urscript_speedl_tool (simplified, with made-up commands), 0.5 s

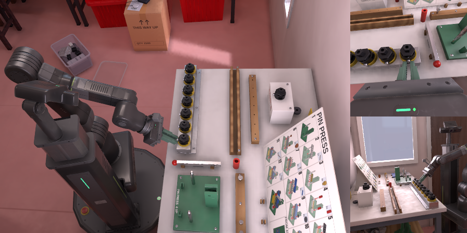R -125 1108 652, 70 71 -7, -9 0 -100, 9. Base. Camera 1155, -9 82 56, 99 11 0

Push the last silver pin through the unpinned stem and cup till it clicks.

speedl(in_tool([-0.004, 0.000, -0.004, 0.00, 0.00, 0.00]), a=5)
rq_move(255)
set_base([0.000, 0.000, 0.000])
